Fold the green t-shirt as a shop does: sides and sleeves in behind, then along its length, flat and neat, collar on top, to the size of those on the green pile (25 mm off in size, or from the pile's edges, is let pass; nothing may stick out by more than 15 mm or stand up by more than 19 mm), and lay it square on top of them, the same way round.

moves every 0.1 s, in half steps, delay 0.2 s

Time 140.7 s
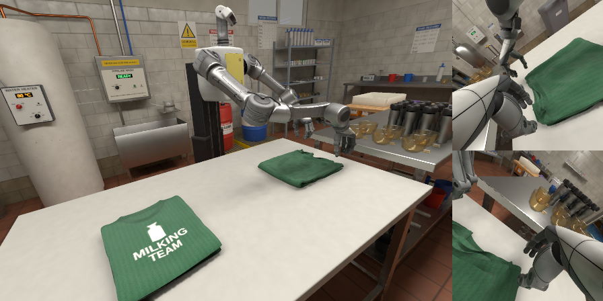C522 R633603477498600498583503556045t513520634i525581635m506581635r489582631e528538449 L600595523498600500436499577035t514475634i525424635m507424636r489423631e607556627

R497496497 L483502477502464500500e474528443
R496496499500496498500 L483504477500466500500e474524445
L484504480500466500500e472524446
L484504482502466500500
L486504482501466502500
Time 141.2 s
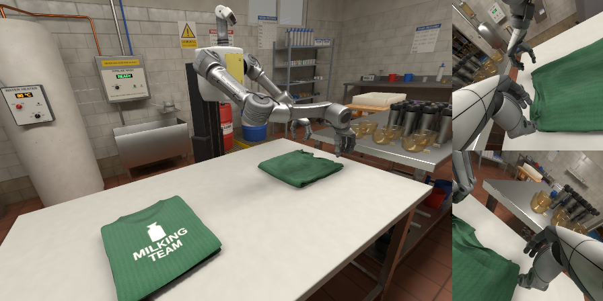C522 R632602476500600500580500560045t513520634i525581635m506581635r489582631e527538448 L596596517497600500415497552035t514475634i525424635m507424636r489423631e600564613

L486506482501466502500
L486506482502466500500
L486506482502466500500
L487504485500468502500
L488506483499470504500e489496458
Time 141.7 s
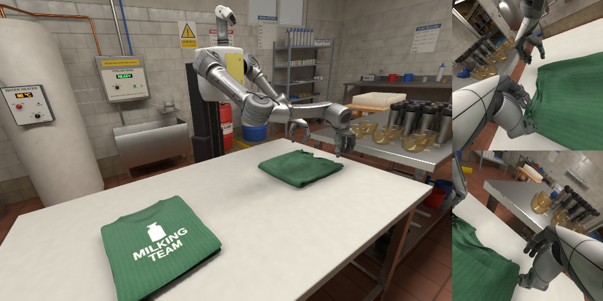C522 R632602476500600500580500560045t513520634i525581635m506581635r489582631e527538448 L593598512495600501403495523035t514475634i525424635m507424636r489423631e590570599

L486506482499472504500e562436453
L489508485501472502500e588408449
L494508488501470504500e565420451
L491508488499470506500e533446456
L490508489499472504500e517460461
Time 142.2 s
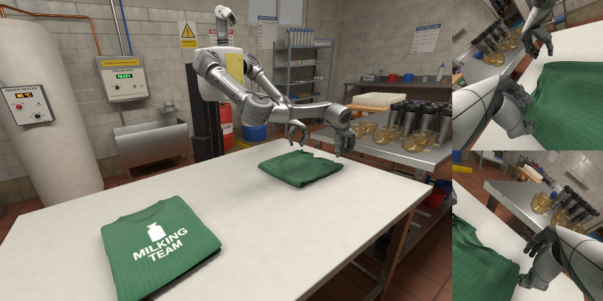C522 R632602476500600500580500560045t513520634i525581635m506581635r489582631e527538448 L589600507492600499400492496035t514475634i525424635m507424636r489423631e599557588

L490510489501472504500e509470463
L492512490501472506500e501478467
L494512492499472506500e498486473
L495512495499474504500e496492481
L499514498499476504500e495496485
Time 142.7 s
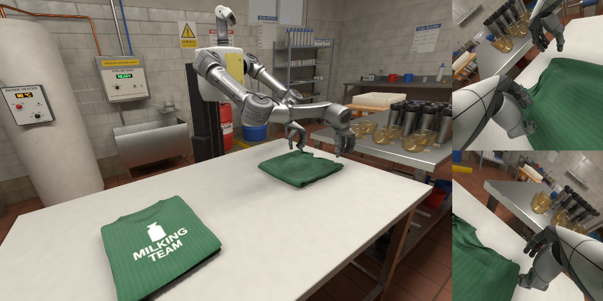C522 R632602475500600500580500560045t513520634i525581635m506581635r489582631e527538448 L587604503489599496406488469035t514475634i525424635m507424636r489423631e601550579

L500516502500486502500e500494492
L503520505e505490497
L505522505e508488500
L509524506e510488500
L510518509
